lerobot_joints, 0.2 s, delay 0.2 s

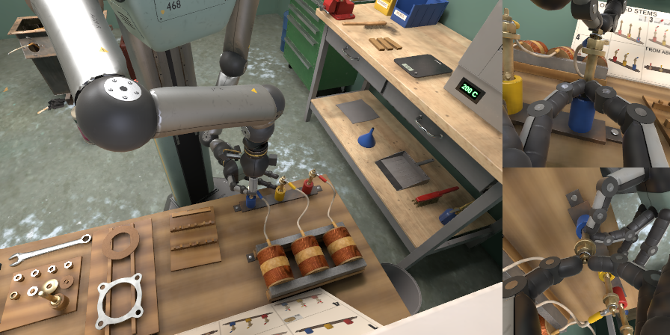R joints 77 17 -109 104 -71 -15 41, 393 -41 121, -3 0 -100, -71 71 3, 4, tips 0 -13 129, 23 95 136, 0 9 130, -23 91 138. L joints -9 -3 -62 47 67 44 132, 375 -35 62, 94 -28 19, -30 -95 10, 0, tips 0 7 144, 23 -96 134, 0 -6 148, -23 -95 135. Torso joints 895. Base. Camera 728 -372 762, -46 44 -77, 67 74 3
{"right_j1.pos": 77.4, "right_j2.pos": 16.8, "right_j3.pos": -108.5, "right_j4.pos": 103.5, "right_j5.pos": -71.0, "right_j6.pos": -14.9, "right_j7.pos": 40.8, "right_grip.pos": 3, "right_thumb_x.pos": 0.0, "right_thumb_y.pos": -12.8, "right_thumb_z.pos": 128.6, "right_index_x.pos": 23.0, "right_index_y.pos": 95.1, "right_index_z.pos": 135.7, "right_middle_x.pos": 0.0, "right_middle_y.pos": 9.1, "right_middle_z.pos": 130.0, "right_ring_x.pos": -23.0, "right_ring_y.pos": 91.3, "right_ring_z.pos": 137.6, "left_j1.pos": -8.8, "left_j2.pos": -2.6, "left_j3.pos": -62.4, "left_j4.pos": 47.3, "left_j5.pos": 66.7, "left_j6.pos": 44.0, "left_j7.pos": 131.5, "left_grip.pos": 0, "left_thumb_x.pos": 0.0, "left_thumb_y.pos": 6.8, "left_thumb_z.pos": 143.7, "left_index_x.pos": 23.0, "left_index_y.pos": -96.1, "left_index_z.pos": 134.5, "left_middle_x.pos": 0.0, "left_middle_y.pos": -5.7, "left_middle_z.pos": 148.1, "left_ring_x.pos": -23.0, "left_ring_y.pos": -95.4, "left_ring_z.pos": 135.2, "t1.pos": 894.5, "forward.pos": 0.0, "left.pos": 0.0, "turn_left.pos": 0.0}

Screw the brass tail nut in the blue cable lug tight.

{"right_j1.pos": 76.1, "right_j2.pos": 17.4, "right_j3.pos": -107.4, "right_j4.pos": 103.1, "right_j5.pos": -71.6, "right_j6.pos": -15.6, "right_j7.pos": 77.1, "right_grip.pos": 0, "right_thumb_x.pos": 0.0, "right_thumb_y.pos": -3.3, "right_thumb_z.pos": 122.6, "right_index_x.pos": 23.0, "right_index_y.pos": 93.5, "right_index_z.pos": 137.2, "right_middle_x.pos": 0.0, "right_middle_y.pos": -3.4, "right_middle_z.pos": 122.5, "right_ring_x.pos": -23.0, "right_ring_y.pos": 87.1, "right_ring_z.pos": 140.7, "left_j1.pos": -8.2, "left_j2.pos": -3.0, "left_j3.pos": -62.3, "left_j4.pos": 47.0, "left_j5.pos": 66.3, "left_j6.pos": 43.7, "left_j7.pos": 131.4, "left_grip.pos": 0, "left_thumb_x.pos": 0.0, "left_thumb_y.pos": 3.6, "left_thumb_z.pos": 142.8, "left_index_x.pos": 23.0, "left_index_y.pos": -96.6, "left_index_z.pos": 134.0, "left_middle_x.pos": 0.0, "left_middle_y.pos": 6.6, "left_middle_z.pos": 142.8, "left_ring_x.pos": -23.0, "left_ring_y.pos": -94.6, "left_ring_z.pos": 135.0, "t1.pos": 894.6, "forward.pos": 0.0, "left.pos": 0.0, "turn_left.pos": 0.0}
